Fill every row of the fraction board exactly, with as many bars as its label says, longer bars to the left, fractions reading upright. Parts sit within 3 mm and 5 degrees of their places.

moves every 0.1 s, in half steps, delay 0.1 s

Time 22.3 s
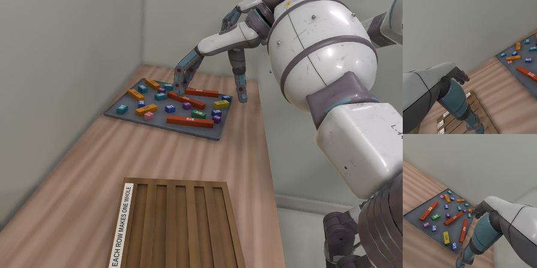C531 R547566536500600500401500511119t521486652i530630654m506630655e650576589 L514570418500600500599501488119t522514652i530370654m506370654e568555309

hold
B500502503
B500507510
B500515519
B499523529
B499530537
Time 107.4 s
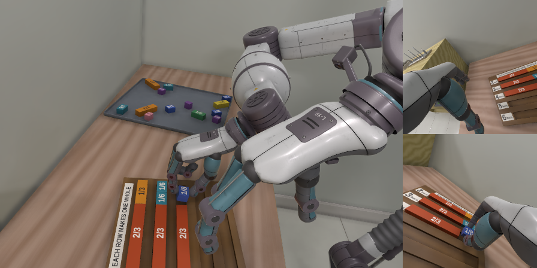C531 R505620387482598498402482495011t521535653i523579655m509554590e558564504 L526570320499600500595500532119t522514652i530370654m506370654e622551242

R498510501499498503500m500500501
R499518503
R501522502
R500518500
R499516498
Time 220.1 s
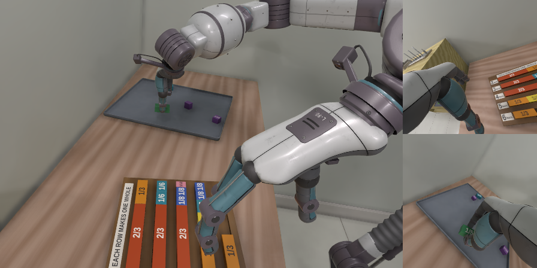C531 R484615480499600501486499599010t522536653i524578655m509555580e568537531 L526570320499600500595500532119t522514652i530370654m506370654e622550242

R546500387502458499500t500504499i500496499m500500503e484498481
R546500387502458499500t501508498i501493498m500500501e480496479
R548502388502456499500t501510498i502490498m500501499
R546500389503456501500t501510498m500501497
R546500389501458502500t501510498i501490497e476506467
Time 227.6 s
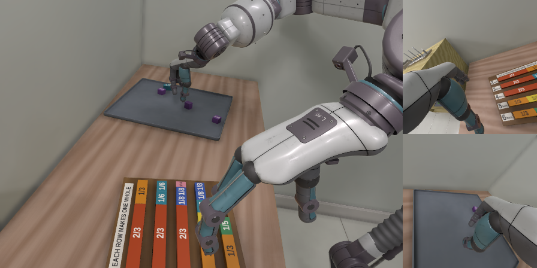C531 R492615514499600501448499586020t522530653i523586655m509554593e596526555 L526570320499600500595500532119t522514652i530370654m506370654e622550242

R470500617500526500500e510494506
R470500617500526500500e504490503
R470506617500524500500
R471514614500524500500
R473524606500524500500
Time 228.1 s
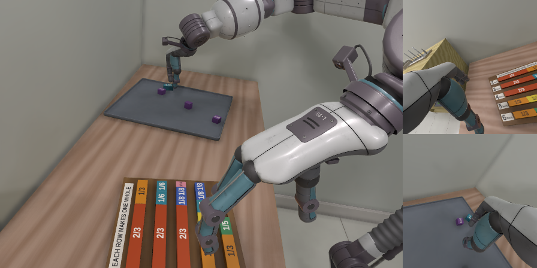C531 R484616543500600500468500595020t522530653i523586655m509554593e597525556 L526570320499600500595501532119t522514652i530370654m506370654e622550242

R478528592500520500500
R482528570503516501500
R489524548503510501500
R491514522
R497504508501502502500e496496497
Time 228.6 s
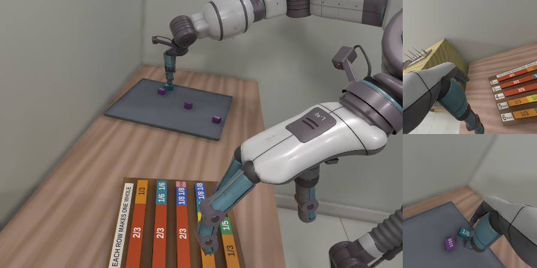C531 R480622559500600500480501598020t522530653i523586655m509554593e593528553 L526570320499600500595500532119t522514652i530370654m506370654e622550242

hold
hold
hold
hold
R500510500
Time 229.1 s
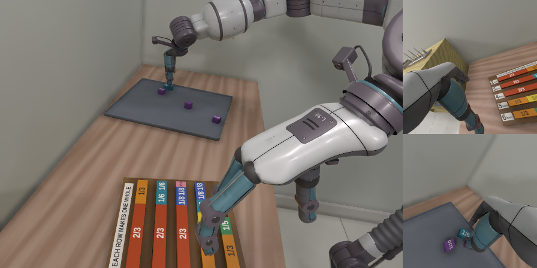C531 R480622559500600500481500598020t522530653i523586655m509554593e593528553 L526570320499600500595500532119t522514652i530370654m506370654e622550242

R500522500
R500528500
R500524500t500502500i500498500
R499516498t500506500i501495500
R500512500
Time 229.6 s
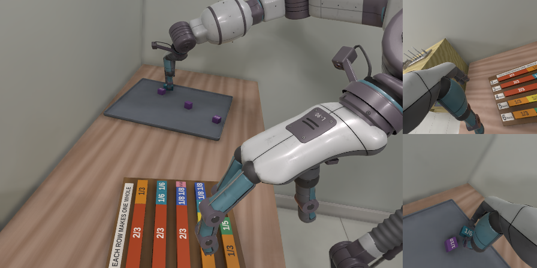C531 R480627559500600500481500598017t522532653i523584655m509554593e592530552 L526570320499600500595500532119t522514652i530370654m506370654e622550242

Rt499505500i500495500
R501504502t500506498i500493498m500500499
R500502500t500501500i500499500m500500501
Rt500503499i500497499m499500500
Rt501508498i501493498m500500497
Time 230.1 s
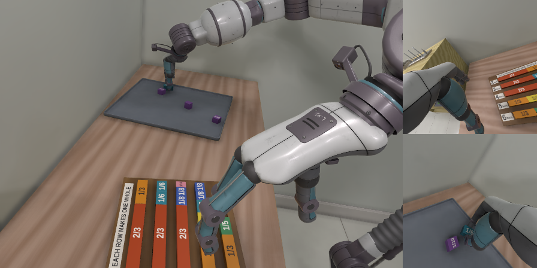C531 R480628559499600500481500598010t521537653i523580655m509554593e591530552 L526570320499600500595500532119t522514652i530370654m506370654e622550242

Rt501514496i502487496
Ri502487497m500500496
R500492500t501514496i502486496m500500496
R500480500m500500496
R503462492500498500500t502513497i502487497m500500496
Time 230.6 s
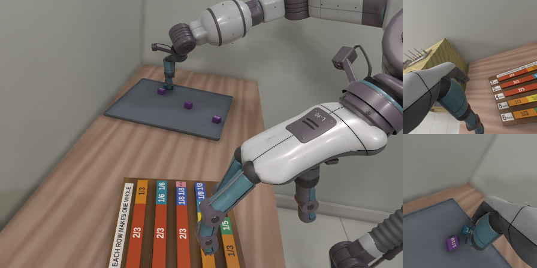C531 R480627559499600500481500598007t521538652i523578654m509555586e592530552 L526570320499600500595500532119t522514652i530370654m506370654e622550242

R506450477499494498500t502511497i502489497m500500496
R512446453500488500500t502510497m500500496
R519452432502484499500t501508498i501492498m500500496e518478513
R524468411502480499500t501507498i500493498m500500496e517482511
R527484394499476498500t501506499i500494499m500501497e513490509
